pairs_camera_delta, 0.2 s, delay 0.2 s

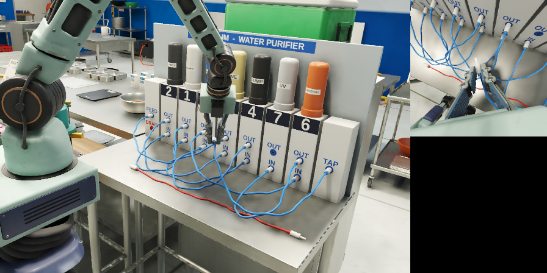R 28 2 1073, -4 69 72, 100 6 0, 13. Base. Camera 563, 5 -93 -36

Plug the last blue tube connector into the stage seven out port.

position x=+79 y=+2 z=+8 rotation rx=-0.9 ry=+16.6 rz=+6.0 grip=-13 | base forward=+0 left=+0 turn_left=+0.0
